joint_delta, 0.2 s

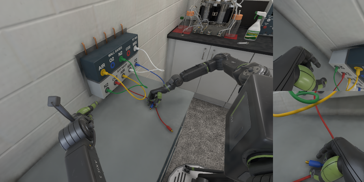R joints 49 68 -75 106 78 -16 47, 475 -195 15, 0 71 -70, 100 0 0, 17, tips 17 25 124, 15 70 125, 6 43 74, -10 41 66, -22 39 59. L joints 112 51 -110 89 -61 34 -87, 610 147 284, 15 -95 -27, -75 -29 60, 17, tips 15 -24 124, 15 -69 125, 7 -43 74, -10 -40 66, -21 -39 59. Torso joints 418. Base. Camera 266 401 694, 35 -66 -66, -90 -44 -4

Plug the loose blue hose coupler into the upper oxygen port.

R494493497493491508501499t495500500i500500500m500500500r500500500l501500499 L499499501498501501498500t500500500i499500500m500500500r500500499l500500500 B500500500
